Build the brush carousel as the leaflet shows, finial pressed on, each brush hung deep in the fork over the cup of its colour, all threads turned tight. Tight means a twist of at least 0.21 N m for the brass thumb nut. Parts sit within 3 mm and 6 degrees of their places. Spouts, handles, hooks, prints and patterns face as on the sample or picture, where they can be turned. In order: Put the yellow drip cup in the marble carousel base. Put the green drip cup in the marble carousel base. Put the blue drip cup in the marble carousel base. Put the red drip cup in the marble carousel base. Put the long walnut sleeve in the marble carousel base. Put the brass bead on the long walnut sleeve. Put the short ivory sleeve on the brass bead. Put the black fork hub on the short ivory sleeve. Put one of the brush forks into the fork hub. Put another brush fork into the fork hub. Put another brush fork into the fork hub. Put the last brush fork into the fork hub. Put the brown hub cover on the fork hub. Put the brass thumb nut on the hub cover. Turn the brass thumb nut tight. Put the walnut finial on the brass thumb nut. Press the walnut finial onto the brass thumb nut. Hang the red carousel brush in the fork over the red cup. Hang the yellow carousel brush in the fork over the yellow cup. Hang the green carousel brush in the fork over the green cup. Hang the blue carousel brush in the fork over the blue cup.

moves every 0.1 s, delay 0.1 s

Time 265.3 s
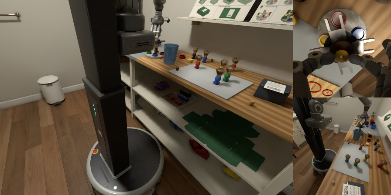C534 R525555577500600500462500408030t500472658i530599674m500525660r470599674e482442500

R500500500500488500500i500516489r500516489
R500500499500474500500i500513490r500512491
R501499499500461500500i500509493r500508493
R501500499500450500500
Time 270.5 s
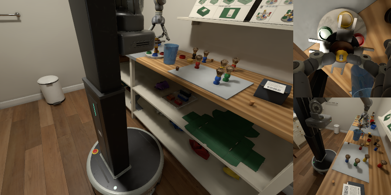C534 R526556578499600500598501478020t500475658i530597676m500519660r470603674e498438496

R499500499500555499500
R499500499500555500500
R499500500500555500500
R499500500500555500500
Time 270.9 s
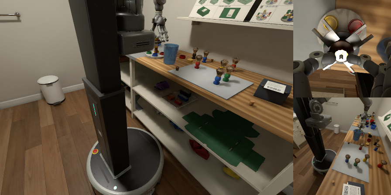C534 R526556577500600500548500412020t500475658i530597676m500519660r470603674e490439498

R499500500500555500500
R500500500499555500500
R500500500499552500500
R500501500500543499500
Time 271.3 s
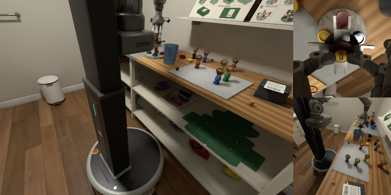C534 R525556577500600500466500406020t500475658i530597676m500519660r470603674e482442501

R500501500500531500500t500503499m500495498r500503498e482509506
R500500500500516500500t500501500m500499500r500501499
Rt500499500m500501500r500501500e492505503
Rt500497500m500503500
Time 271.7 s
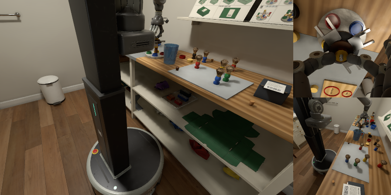C534 R525556577500600500433500426020t500475658i530597676m500519661r470600675e476445502

Rt500496500m500504500
Ri500510494m500506500r500509494
Ri500516490r500513491
Ri500516490r500516488
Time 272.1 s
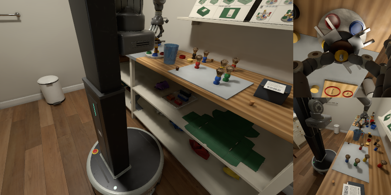C534 R525556577500600500433500426028t500472658i530602673m500524661r470606671e476445502

R500500500i500516489r500512491
Ri500512491r500510492
R501500499i500509493r500506495
Rr500503497
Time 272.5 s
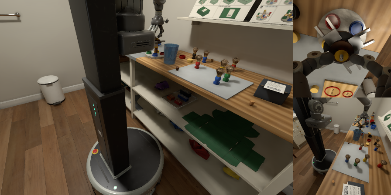C534 R525556577500600500433500426031t500471658i530619662m500526661r470621660e476445502

Ri500503498
R500500500r500501499
R500500500500499500500r500504496
R500500500500490500500i500501499
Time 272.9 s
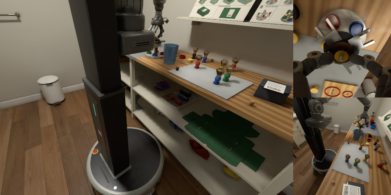C534 R526556577500600500433500426031t500471658i530624658m500526661r470622660e476445502

R500500500500477500500r500504496
R501500499500463500500
R501499499500450500500r500504496
R501499500500444500500
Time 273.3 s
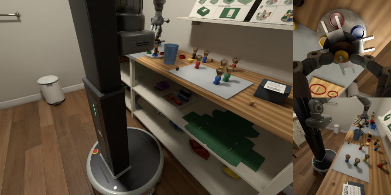C534 R526556577500600500471500404031t500471658i530623658m500526661r470622659e481442501

R500500500500443500500r500503497
R500500500500444501500
R501500500500446501500
R501499500500446500500
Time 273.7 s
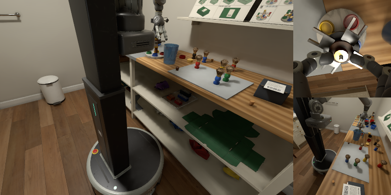C534 R526556577500600500554500416031t500471658i530623658m500526661r470621660e490440498

R500499500500446500500
R500500500500446500500
R501500501500446500500
R501500500500446501500
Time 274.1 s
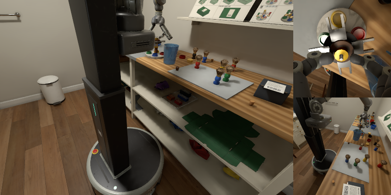C534 R526556577501600500599499484031t500471658i530623658m500526661r470621660e497438496

R500500500500446501500r500503497
R500500500500446500500
R499499501500446500500
R499499500500446500500r500503497
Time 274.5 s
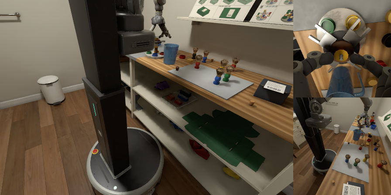C534 R526556578500600500578500563031t500471658i530623658m500526661r470620661e504438494

R500500500500447500500
R500500500500446500500
R499500500500446500500r500503497
R499500499499446500500
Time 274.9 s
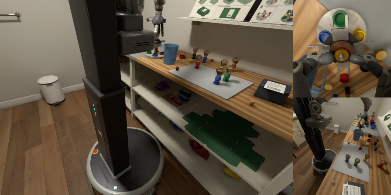C534 R526556578500600501505499600031t500471658i530623658m500526661r470619662e511439492

R500500499499447500500r500503497
R500500500500448500500t500503500m500497500r500507494
R500501500500449501500t500505500m500494500r500507494
R499500499500449500500t500505500
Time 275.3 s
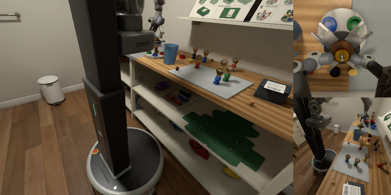C534 R525556578500600500431500572029t500472658i530623658m500525661r470620661e517440491

R500500499500453500500t500504500m500494500
R500500499500461500500t500503500m500499499
R500500500500474500500t500500499i500501499m500497498
R500501500t500501498i500498501m500494497r500497503
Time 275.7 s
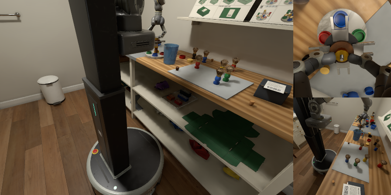C534 R525556577500600500401500515022t500476659i530623658m500522661r470625657e521441489

Rt500501498i500495504m500493497r500494505
R500500500500500500500t500503498i500494505m500492497r500491507
Rt500505498i500495504r500492506
Ri500496503m500492497r500492506
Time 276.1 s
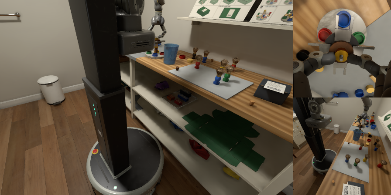C534 R525556578500600500401500510023t500474658i530615666m500521660r470617663e521442490

R501500500500508500500i500496503r500492505
R501500500500521500500i500496502r500492505
R501500500500534500500i500498502r500492505
R501500500500544500500r500492505
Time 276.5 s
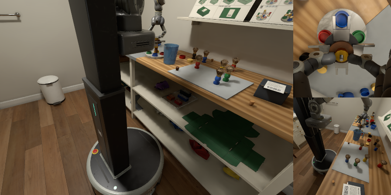C534 R525556578500600500405500532022t500475658i530608670m500521660r470608669e519441490

R501500500500550500500i500495503r500492505
R501500500500552500500r500493504
R501501500500553500500
R502501500500554500500i500496502r500498501
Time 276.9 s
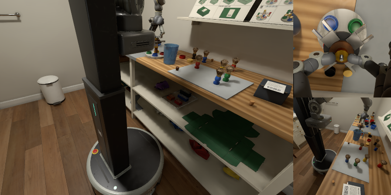C534 R525556578500600500453500588022t500475658i530604672m500521660r470599675e513439492

R502500499500554500500
R502501499500553500500
R502501499500553500500i500497501r500499500
R502501499500554500500
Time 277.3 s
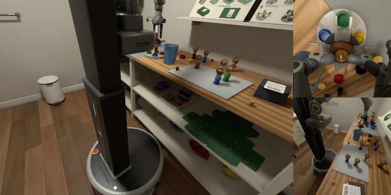C534 R526556578500600500533500594022t500475658i530601674m500521660r470598675e507438494

R501501499499553500500i500497501r500499500
R501501499499553500500i500496502r500498501
R501501498500554500500
R501501498500554499500
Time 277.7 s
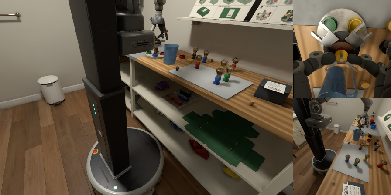C534 R526556578500600500592500539022t500474658i530597676m500520660r470596676e500438496

R500501498500553500500
R500501499500553500500
R500501499500553500500
R500501499500553500500
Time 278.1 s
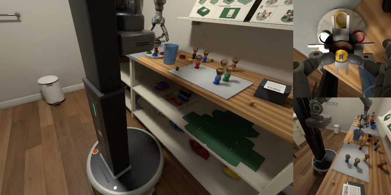C534 R526556577500600500591500459022t500474658i530595676m500520660r470595677e493439497

R500501499500553500500
R500501500499554500500
R500501500499554500500
R500501500500553499500
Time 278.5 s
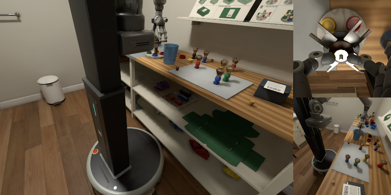C534 R526556577499600500532500405022t500474658i530595676m500520660r470595677e485441500

R500501500500553499500
R499500500500553500500
R500500500500548500500e488507505
R500501500500539500500e485510506
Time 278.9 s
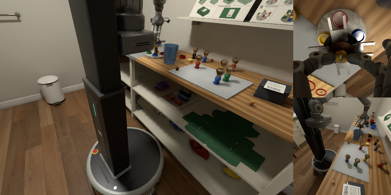C534 R526556577500600500454500411022t500475658i530595676m500520660r470595677e477444502

R500500500500526500500t500503499m500496499e483512507
R499500501500511500500t500499500m500499500
Rt500498500m500502500e494505503
Rt500496500m500504500
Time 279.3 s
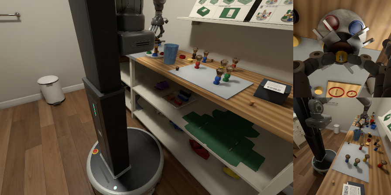C534 R525556577500600500428500431021t500475658i530595676m500520660r470595677e472448504

Rt500495500m500505500
Rt500497500i500511494m500505500r500511494
Rt500499500i500517491r500517491
R501500500500498500500i500517490r500517490
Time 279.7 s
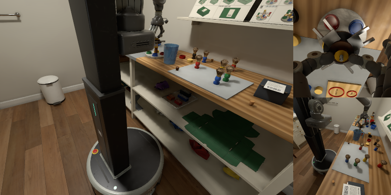C534 R525556577500600500428500430030t500471658i530600674m500525660r470600674e472448504

R500500500500487500500i500516489r500516489
R500500499500473500500i500511491r500511491
R501500499500458500500i500510492r500510492
R501500499500448500500i500506495r500507494
